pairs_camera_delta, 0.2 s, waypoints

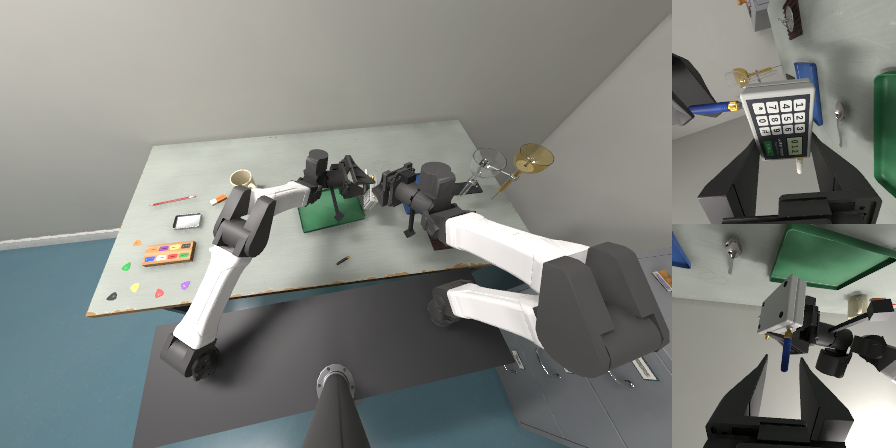R 132 -104 665, -50 -53 68, -86 38 -33, 42. L 108 -123 756, 94 -14 32, -25 37 90, 65. Camera 729, 0 -50 -87

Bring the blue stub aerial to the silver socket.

R: position x=+25 y=+6 z=+6 rotation rx=-5.7 ry=-2.2 rz=-14.2 | L: position x=+15 y=-2 z=+2 rotation rx=+2.7 ry=-5.1 rz=+1.1 grip=-10
